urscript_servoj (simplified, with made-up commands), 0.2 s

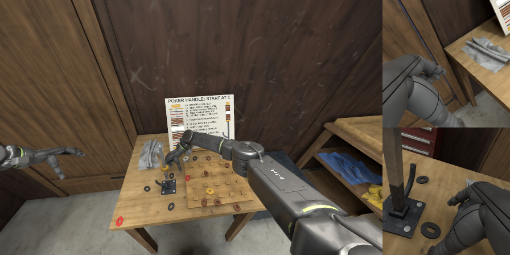R joints 68 13 -91 46 127 -63 -52, 534 6 34, -42 12 -90, 24 97 2, 59, tips 13 -10 103, 13 85 105, 5 37 62, -8 34 55, -18 33 50. L joints 114 78 -125 94 118 -43 -7, 521 370 202, -9 -33 -94, -97 26 0, 81, tips 13 10 103, 18 -89 104, 3 -90 105, -11 -90 102, -24 -88 86. Torso joints 720. Base. Camera 138 -16 622, 76 -16 -62, -21 -98 0
right: servoj([1.1922, 0.2228, -1.5920, 0.8077, 2.2130, -1.0959, -0.9056])
right: rq_move(70)
right: set_thumb([0.013, -0.010, 0.103])
right: set_index([0.013, 0.085, 0.105])
right: set_middle([0.005, 0.037, 0.062])
right: set_ring([-0.008, 0.034, 0.055])
right: set_little([-0.018, 0.033, 0.050])
left: servoj([1.9899, 1.3536, -2.1753, 1.6360, 2.0677, -0.7440, -0.1152])
left: rq_move(0)
left: set_thumb([0.013, 0.010, 0.103])
left: set_index([0.018, -0.089, 0.104])
left: set_middle([0.003, -0.090, 0.105])
left: set_ring([-0.011, -0.090, 0.102])
left: set_little([-0.024, -0.088, 0.086])
set_torso([0.720])
set_base([0.000, 0.000, 0.0000])

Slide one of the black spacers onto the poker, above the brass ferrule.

right: servoj([1.1847, 0.2219, -1.5921, 0.8078, 2.2104, -1.0901, -0.9088])
right: rq_move(90)
right: set_thumb([0.013, -0.004, 0.104])
right: set_index([0.013, 0.079, 0.102])
set_base([0.000, 0.000, 0.0003])
